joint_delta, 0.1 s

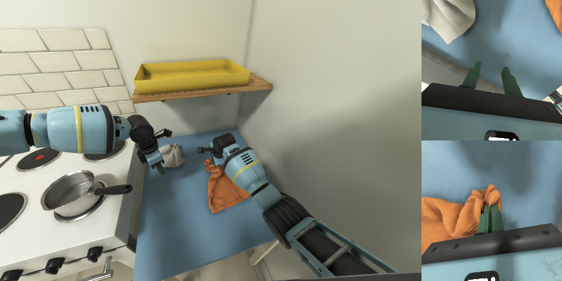R joints 63 -4 -29 61 17 -78 -76, 643 -40 847, 37 18 -91, 89 21 40, 3. L joints 121 33 -121 92 99 -61 -3, 537 189 941, 8 -5 -100, -84 -53 -4, 43. Torso joints 471. Base. Head -3 40. Camera 154 -4 1401, 76 -4 -64, -5 -100 0

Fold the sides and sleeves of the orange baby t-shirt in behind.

R500500500500500500500515 B500500500
